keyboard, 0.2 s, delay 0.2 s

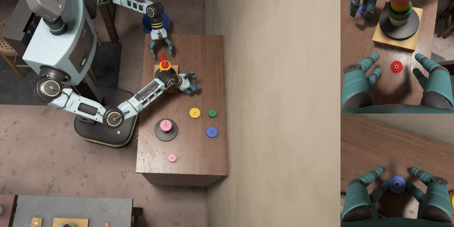R 113 1300 623, 62 74 24, 37 -1 -93, 55, tips 19 -36 131, 19 36 131, -19 26 132, -19 -26 132. L -55 1267 794, 12 80 -59, -98 0 -20, 72, tips 19 44 131, 19 -44 131, -19 -44 131, -19 44 131. Base. Camera 1332, -1 94 33, 100 1 0

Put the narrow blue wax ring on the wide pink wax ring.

R> a3 r17 s4 L> x1
